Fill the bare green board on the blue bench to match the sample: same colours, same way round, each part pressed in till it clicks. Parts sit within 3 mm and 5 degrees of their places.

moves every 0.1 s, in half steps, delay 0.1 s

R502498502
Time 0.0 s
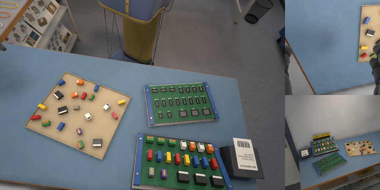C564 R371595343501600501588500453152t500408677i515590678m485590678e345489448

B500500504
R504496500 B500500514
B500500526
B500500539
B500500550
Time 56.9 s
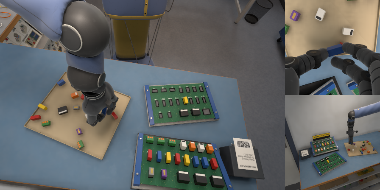C564 R476634296500600503550498587014t500481675i515527678m485507673e391517356

R601496526502492500500t500515494m500499500e572502474
R601498526502492498500e572504476
R601498526502492498500e574504478
R603498525502492500500e578506480
R603496525502490500500e583506483
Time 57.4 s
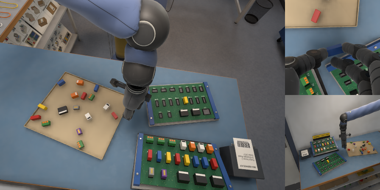C564 R504634303500600505543496590014t500480676i515526678m485507673e412516349

R603498525502490500500e583508485
R603496525500492498500e583508487
R601498526500492498500e586508491
R601500526502492500500i500475491e588510493
R603502525502492500500e592514494
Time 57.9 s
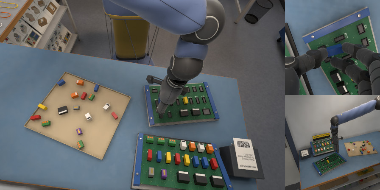C564 R532634309499600506535495593014t500480676i515526678m485507673e437516346

R603506525500490500500e590516499
R601514526500490498500e593520500
R599520524502492498500e591524503
R587522521500494500500
R570522519500494500500
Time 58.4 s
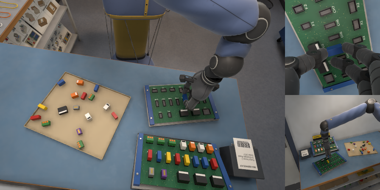C564 R563638316498600508527492596014t500480676i515526678m485507673e468521346

R550516513
R529510509500498498500
R513504505
hold
hold
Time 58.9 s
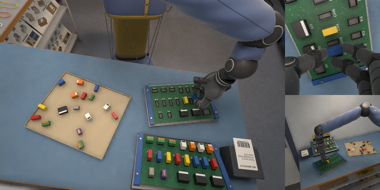C564 R573642318498600509524492597014t500480676i515526678m485507673e475524347

hold
hold
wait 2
R498498502
hold
hold
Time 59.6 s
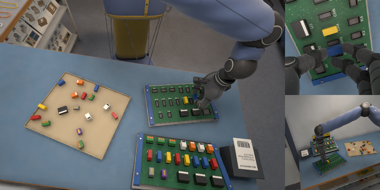C564 R572642318499600508524492597014t500480676i515526678m485507673e474524346

R502498504
R502500504
R500508504498498500500
R499518506498496500500
R498524504
R500524502
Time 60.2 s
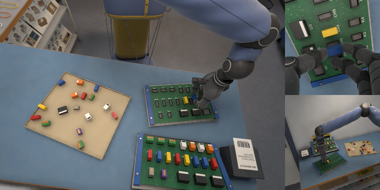C564 R572644318498600508522493597014t500480676i515526678m485507673e474525346

R500522502
R500520502
R500518502
R500520504t500514495
R502520504
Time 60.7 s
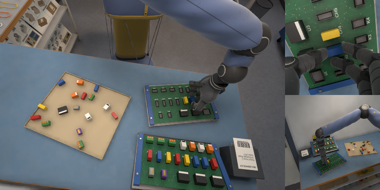C564 R572650318499600508522493597013t500481675i515526678m485507673e474529345

R500516504t500518493i500479494
R500502504
R500488504
R500486504
hold
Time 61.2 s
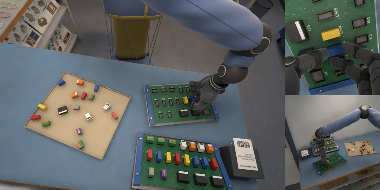C564 R572649318498600508522493597013t500482675i515528679m485507673e474529345

hold
hold
R500494504t500509496i500489497
R500496502t500501500i500500501
R501496508t500499500i500502500m500501500e508496503
R501496512t500498500i500503500m500503501e504498502
